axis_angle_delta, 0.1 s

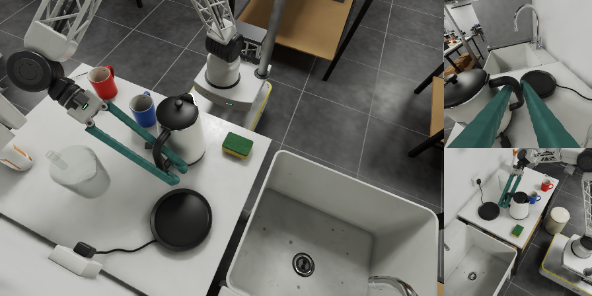R 833 180 88, 0 82 -57, 94 -19 -27, 12. Camera 1060 398 768, -46 -16 -87, -42 91 5

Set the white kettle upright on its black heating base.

position: -0.1 0.0 0.3; rotation: 0.00 0.96 -0.29 1.0; gripper: 0.8
